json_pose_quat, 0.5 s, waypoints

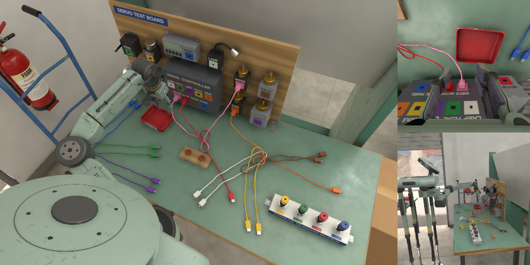R 731 303 122, 22 0 -98, 3 100 1, 52. Base. Camera 144 -228 1008, 48 30 -83, 45 -89 -6
{"arm": {"position": [0.731, 0.303, 0.122], "rotation": [0.111, 0.014, 0.994, 0.003], "gripper": 0.052}, "base": [0.000, 0.000, 0.000]}

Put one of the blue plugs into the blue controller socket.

{"arm": {"position": [0.720, 0.442, 0.109], "rotation": [0.112, 0.064, 0.992, -0.010]}}
